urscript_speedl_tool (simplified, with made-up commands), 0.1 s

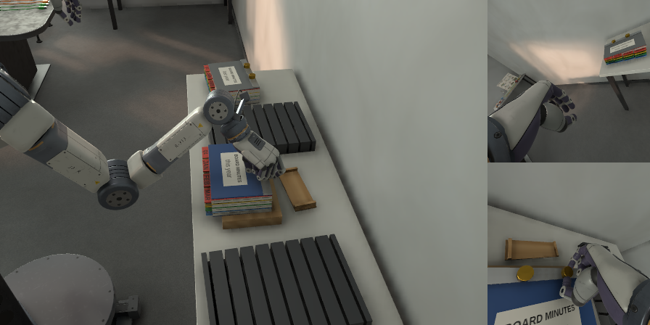R 53 721 776, 3 100 -1, 91 -3 -41, 9, tips 17 30 106, 19 62 108, 6 44 63, -10 42 56, -22 41 51. L -546 535 1319, 12 98 13, -67 17 -73, 10, tips 15 -35 124, 21 -59 126, 4 -60 125, -12 -60 121, -28 -62 109. Base. Camera 818, 0 65 76, 100 0 0

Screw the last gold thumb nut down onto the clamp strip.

right: speedl(in_tool([-0.001, -0.004, 0.000, 0.01, -0.05, 2.08]), a=5)
right: rq_move(255)
right: set_thumb([0.000, 0.000, 0.000])
right: set_index([0.000, 0.000, 0.000])
right: set_middle([0.000, 0.000, 0.000])
right: set_ring([0.000, 0.000, 0.000])
right: set_little([0.000, 0.000, 0.000])
left: speedl(in_tool([0.000, 0.000, 0.000, 0.00, 0.00, 0.00]), a=5)
left: rq_move(228)
left: set_thumb([0.000, 0.000, 0.000])
left: set_index([0.000, 0.000, 0.000])
left: set_middle([0.000, 0.000, 0.000])
left: set_ring([0.000, 0.000, 0.000])
left: set_little([0.000, 0.000, 0.000])
set_base([0.000, 0.000, 0.00])
